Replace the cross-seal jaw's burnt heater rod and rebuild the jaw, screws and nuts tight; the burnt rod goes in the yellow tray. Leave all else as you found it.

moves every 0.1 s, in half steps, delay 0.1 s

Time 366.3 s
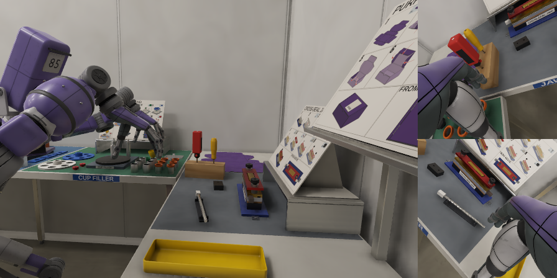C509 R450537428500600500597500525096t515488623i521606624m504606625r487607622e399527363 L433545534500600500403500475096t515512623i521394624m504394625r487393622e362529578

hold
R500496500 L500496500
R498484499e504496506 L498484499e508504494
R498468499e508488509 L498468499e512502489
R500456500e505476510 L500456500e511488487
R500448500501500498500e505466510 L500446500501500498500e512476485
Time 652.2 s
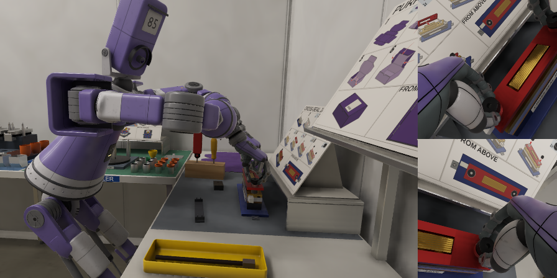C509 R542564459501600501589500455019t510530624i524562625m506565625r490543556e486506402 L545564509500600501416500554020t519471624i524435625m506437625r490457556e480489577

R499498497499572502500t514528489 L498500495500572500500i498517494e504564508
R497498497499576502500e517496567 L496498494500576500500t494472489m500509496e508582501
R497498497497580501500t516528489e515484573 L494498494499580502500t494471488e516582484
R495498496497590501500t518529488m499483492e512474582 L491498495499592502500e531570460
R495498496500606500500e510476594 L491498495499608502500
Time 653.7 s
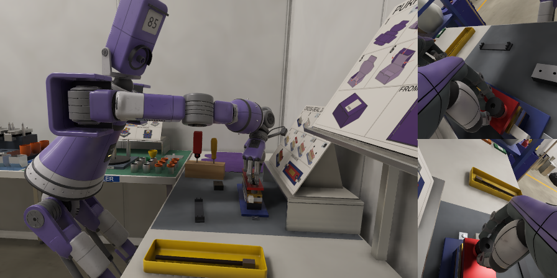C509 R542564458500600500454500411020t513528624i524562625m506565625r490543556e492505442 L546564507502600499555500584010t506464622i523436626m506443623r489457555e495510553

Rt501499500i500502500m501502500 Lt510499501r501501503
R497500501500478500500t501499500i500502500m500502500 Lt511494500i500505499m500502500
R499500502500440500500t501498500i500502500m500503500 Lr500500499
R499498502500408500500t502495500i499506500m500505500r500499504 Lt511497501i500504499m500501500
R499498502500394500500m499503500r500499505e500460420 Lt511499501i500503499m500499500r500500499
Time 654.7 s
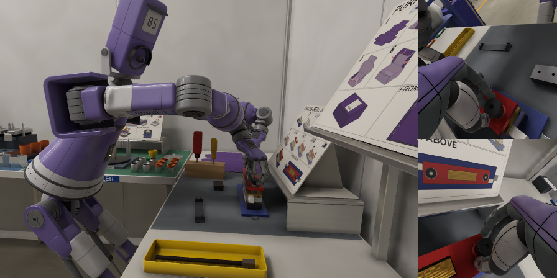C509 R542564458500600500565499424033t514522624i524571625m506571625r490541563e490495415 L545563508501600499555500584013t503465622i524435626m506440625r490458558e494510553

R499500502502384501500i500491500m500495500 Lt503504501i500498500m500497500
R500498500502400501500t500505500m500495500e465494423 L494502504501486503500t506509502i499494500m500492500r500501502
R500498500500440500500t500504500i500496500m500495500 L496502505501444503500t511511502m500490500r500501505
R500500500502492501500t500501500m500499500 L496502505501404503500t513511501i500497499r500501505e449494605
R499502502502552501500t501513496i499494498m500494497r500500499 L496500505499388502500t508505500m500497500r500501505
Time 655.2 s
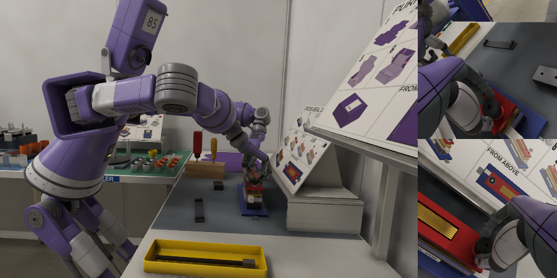C509 R542564458500600499600500498024t515526625i524565626m506566626r490541565e482492395 L545564508501600500548500588025t506472623i524431626m506434625r490458559e492511559

R499500502502590501500t502524492i498488496m499489495r500500497e532506568 L496498501499390502500t503500500
R499500502500596500500t503530488i498484494m499485493 L498500499500402500500r500501502e458466560
R501500498498590499500t506527489i498485495r500500497 L498500499498412499500
R499500497498586499500t510528489m499483493r500500497 L496500499498418499500r500500501
R499498496500584500500t514528490e518514570 L495500496498420499500
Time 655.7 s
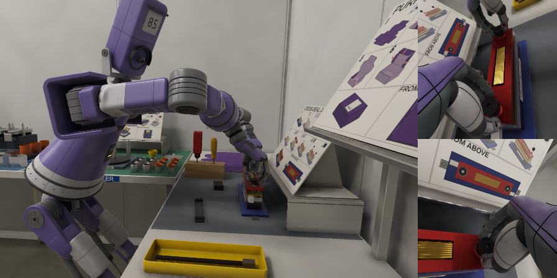C509 R542564459500600501581500442018t507531623i525562624m506566625r490541562e488494409 L545564509500600501453499588034t515478624i524429625m506429625r490460565e481504579

R499498497500582500500t517527490i496487496r500501497 L497500497500422500500e497496503
R500498500500584500500t518527490r500501497 L501500498500420500500t500497500i500504500m500504500e503532497
R499498502499596502500t520524491i496487496m500489495 L501502503500406500500t500491500i500509500m500509500e514544484
R503498503500604500500t521520493i496489496m501494497r500501497 L504496501499408497500t500494499i499502500m500502500
R505498504500610500500t520516495i496490496m501496498e500532591 L504498499499438497500t500499500i499500500m500499500
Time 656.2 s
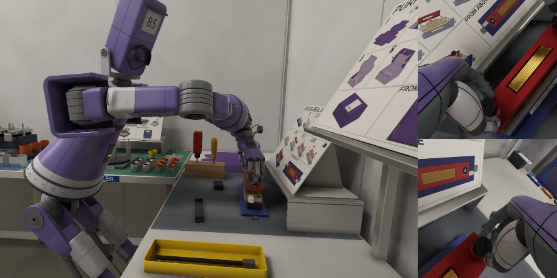C509 R541564458500600500527500404013t505533622i525563625m505560624r490542558e492499425 L544564508499600500409499542031t515476624i524431625m506431625r490460566e480506579

R508498503500600500500t518511498i497491497m501499500 L502500501500484500500t500497499i499503499m500503499
R508498503498566499500t512508499i499493498r500501499 L502502501502538501500t501485496i499510498m499510497r500500498
R511498499499528497500t511504499i499493498 L501504503501582503500t503474491i499515496m499515495r500500497
Rt511500500i499494498m500501500 L499504502501596503500t502472489i498516495m499515494
Rt512497502i499495499m500502501 L500504500500590500500r500500497
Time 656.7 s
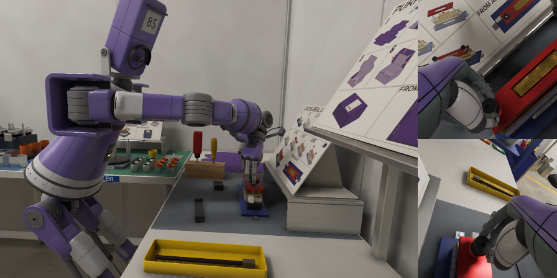C509 R540564459499600500454499411007t504539621i524564625m506559623r490543556e492506441 L544564508500600500403500526022t517471624i523435625m506434625r490460565e480507579

R509498499501502498500t512500501m500501500 L502502501498586499500t496475490i498516495r500500497
Rt513505500i498492498m500498499 L501502498497588501500t492476490i498517494m501512495
Rt513506499m500497498 L501500496497588501500t488477491i498518494r500500497
Rt513507499i498489497m500494499 L498500495497592501500
Rm500495499 L496500494499604502500t486476490i499520493m502508496r500499497
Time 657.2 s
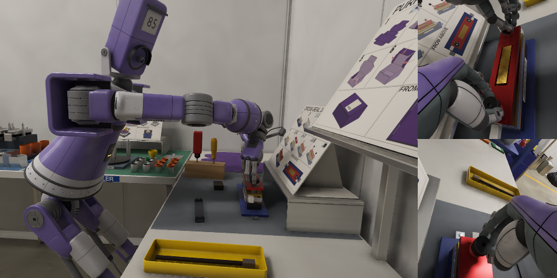C509 R540564459499600500453499412007t503540620i524564626m506560623r490543555e492506441 L545564509500600501457499590017t526467623i523433626m504438624r490460560e481510578

Rt513506500 L496500494499618502500
Rt513503501i498491498m500498499 L493500496499622502500t483476490r500499498
Rt513500502i499493499m500499500 L498500499498602499500t482476490i497515495m501510496r500499499
R511498499t513498502i499495499m500501501 L504498499498560499500t482478490i498510497m500513495r500499499
Rt512497502r500499501 L508498496498522499500t494477490i498510497m499516494r500499499
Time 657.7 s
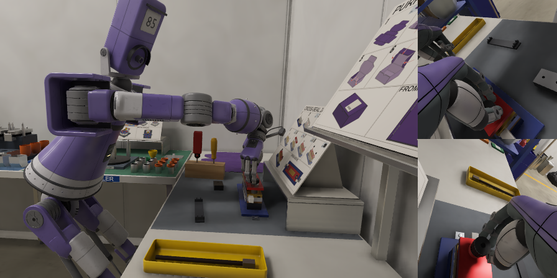C509 R540564459500600500452500412007t503539621i524563626m506558624r490543555e492506441 L543564509500600500547500588010t525463622i524442623m506436625r490458557e493514557

Rt512496502i499496498m500501500r500499503 L510498495t494480491m499515494r500499499
Rt512495502i499496499m500501500r500499504 Lt494482493i498508498m499514495
Rr500499504 Lt492486495i498506498m500512496
Rt511495502i499497499m500501500 Lt491491497i499504499m500510497
Rt511493503i499500500m500504501r500499503 Lt491495498i499502499m501508497
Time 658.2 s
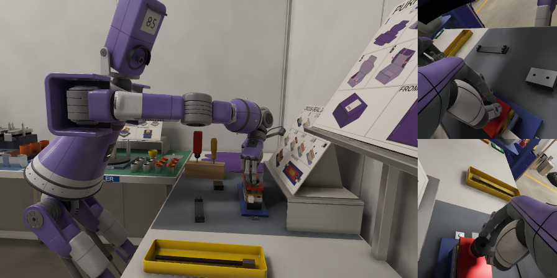C509 R540564459500600500453500412011t503536621i525564626m506560624r490542559e492506442 L543564509499600500555501583007t526461622i523443624m505436625r490457556e494514554

R509502499500498500500t508493501i499504499m500508500r500499505 Lt490499500i500501500m500506498
Rt507492501i499505499m500509500r500499505 Lt490501500i499500500m500505498
R505502498t504494500i499505499m500508500 Lt490501500
Ri500503500m500504500 Lt490501500i499500500m500504498r500500501
R503502499502484501500t500499500m500501500 Lt490499500i500501500m500505498
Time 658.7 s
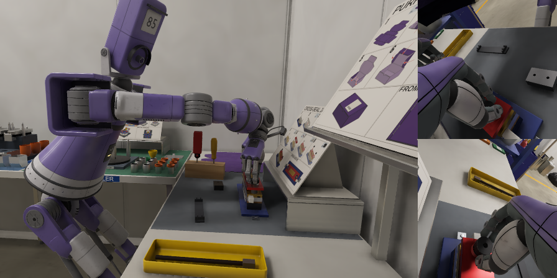C509 R541564459500600500453500412031t515524624i524570625m506570625r490540565e492506442 L543564509499600500555501583010t526463622i523441625m506435626r490457556e494513554

R503502499502448501500 Lt491494498i500503499m500508497
R503500499500416500500 Lt491488496i499506498m500511496
R503500499500398500500e500462420 Lt491490496m500510496
R503500499500388500500 Lt491491497r500500499
R501502498500384500500 Lm500509497
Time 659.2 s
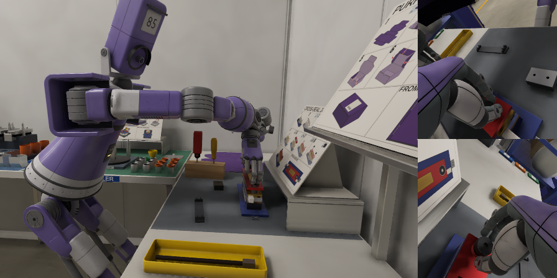C509 R541564459500600500503500400033t515523624i524571625m506571625r490540566e492501430 L543564509499600500555501583008t526462622i523442624m506436625r490457557e494513554

R500502500502384501500 Lt491493498i499504499
R502502501502388501500 Lt491494498
R502502501500388500500t500503500i500497500m500498500e470482407 Li499503499m500508497
R501502498500384500500t500505500i500495500m500496500 Lt490496499
R503500499502392501500i500495500m500496500 Lt490497499i500502499m500507498
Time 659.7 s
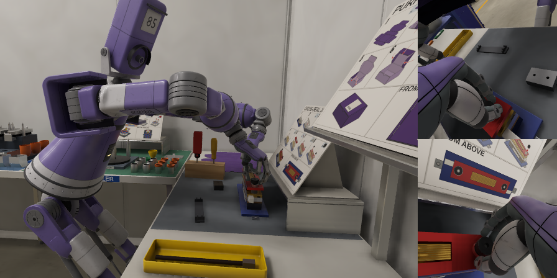C509 R541564459500600500588500452032t515523624i524571625m506571625r490540566e487494406 L543564509499600500555501583009t526462622i523441625m506436626r490457556e494513553

R503502499502432501500t500504500i500495500m500496500 Lt490498499m500506498
R503500499502482501500t500504500i500499500m500501500
R502502501502542501500m500501500e515494530 Lt490496499m500506498
R504502501502590501500t501509497i499493498m500495498r500500499 Lt491493498i499504499m500508497
R504502501500614500500t502519493i498487496m500489496r500500497 Lt491489496i499505498m500510496
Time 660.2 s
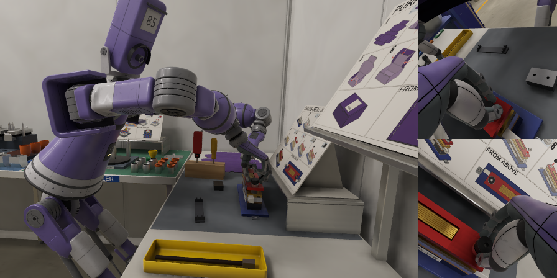C509 R541564458500600500600500497024t515528624i524567626m506568625r490540566e483494396 L544564509499600500555501583010t526463622i524441624m506436626r490457556e494513553

R504502499499616502500t504528488i497483494m499485494e535516596
R503500499497618501500t507528489i497485495r500500497 Lt491492497m500509496
R501500498497618501500t511528489r500500497e521526598 Li499504499
R499500497497618501500t513527490m500486495
R497500497499616502500t516527490r500501497e507526591
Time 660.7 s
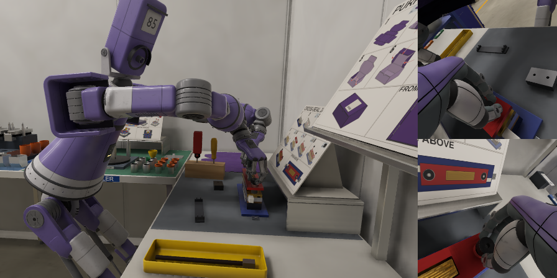C509 R542564459500600501543501410018t506531622i524562625m506566624r490540562e491499420 L544564509499600500555501583008t527462622i524442624m506435625r490457556e494514554

R500500500500612500500t518526490i497485495r500501497e502518594 Lt491491497i498505498m500510496
R504500501500608500500
R506500502500574500500t520522491m499493497r500501497
R509498499501534498500t512516495i497488496m499495498
Rt511511496i497489496m500498499
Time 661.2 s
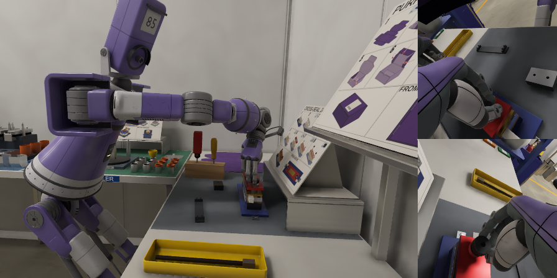C509 R540564459499600500455500410007t505539620i525564625m506558622r490542557e492505441 L543564509499600500555501583008t526462622i523442624m507436625r490457556e494514553

Rt511508498i497490497m500500499r500501499
Rt512506499i498492497m500501500 Lt494491497
Rt512502500i498495498m500503501r500500501 Lt493496499i500501500m499506498r500500502
Rt510491503i499503500m500510503r500499505 Lt491508502i500492501m500498500r500501505
Rt509482504i500509501m500515503r500497509 Lt490518502i501485501m500490500r500500507
Rt509481503i500510500m500514502r500498508 Lt489520502i501484501m500489500r500502508
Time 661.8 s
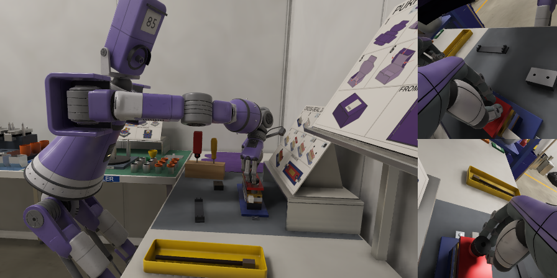C509 R540564459500600500453500412011t504537621i524565625m506562623r490542557e492506441 L544564509499600500555501583011t527463622i523440625m506435625r490457558e494513553

R507502498500500500500t510485502i500508500 L506500496500500500500t488518501i500489500m500491500r500502506
Rt504493501r500500503 Lt495508500i500496500m500496500
Rt502498500 Lt499501500
R500498500 Lt501499500
R500482500t499496500i500506500m500506500e501480498 L500482500t501504500i500494500m500494500
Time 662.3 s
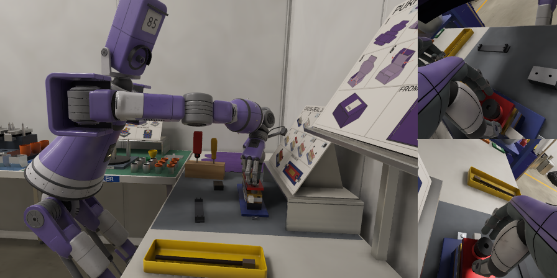C509 R542564459500600500452500412044t516516625i524575625m506575625r490540566e492505442 L545564508500600500555500583045t514484624i524424625m506424625r490460566e494513553

R501460498t499492500i500509500m500509500e501460498 L500460500t501508500i500491500m500492500
R496442492500492500500e500448477 L496442507500492500500
R488440485500482500500e501446454 L490440516500482500500
R482446477500472500500e499438441 L485448525500472500500
R480458472500466500500e492434438 L483458530500466500500e465478571
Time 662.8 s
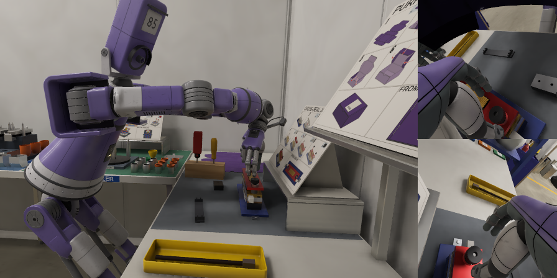C509 R541554457500600500458500409059t515510624i524584625m506584625r490540566e492496438 L544554510500600500550500586059t515490624i524416625m506416625r490460566e493509557

R477468469499464502500e487436440 L480468533500464500500e461486569
R477470469499464502500e483438445 L480468533500462500500e458490566
R477474469501464503500e480448447 L478474533499462502500e461492558
R479472469502464501500 L481472531497464501500e460488554
R479472469500466500500 L483474530498466499500
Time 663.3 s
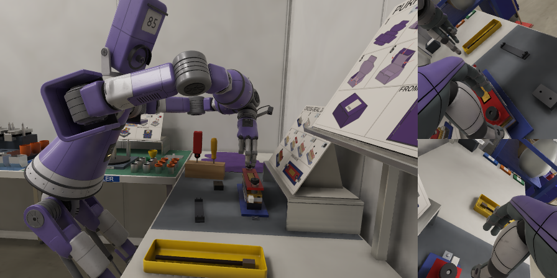C509 R535546450500600500486500401060t515509624i524584625m506584625r490540566e488480422 L539545518500600501523499597060t515491624i524416625m506416625r490460566e484505575

R479472474500468500500 L484474528500468500500
R485482482499478502500 L489482520500478500500
L495492509
hold
R502500501500500500500
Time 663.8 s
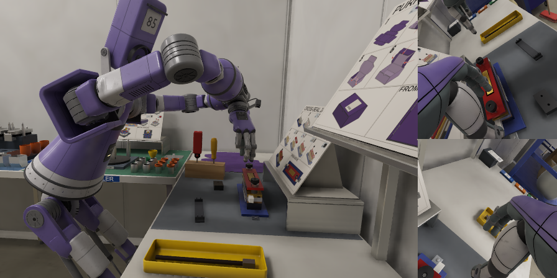C509 R530540444500600500511500401060t515509624i524584625m506584625r490540566e484474412 L536539524500600500497500600060t515491624i524416625m506416625r490460566e476503584

hold
hold
hold
hold
hold
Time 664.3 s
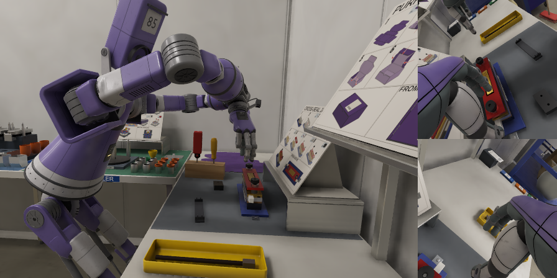C509 R530540444500600500512500401060t515509624i524584625m506584625r490540566e484474412 L536539524500600500498500600060t515491624i524416625m506416625r490460566e476503584

hold
hold
hold
hold
hold
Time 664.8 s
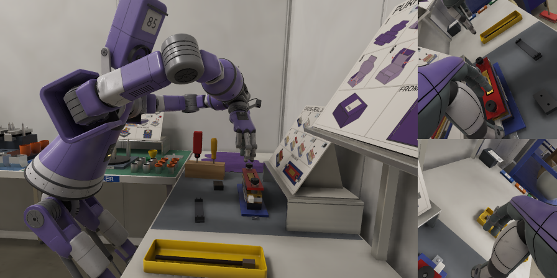C509 R530540444500600500511500401060t515509624i524584625m506584625r490540566e484474412 L536539524500600500498500600060t515491624i524416625m506416625r490460566e476503584

done
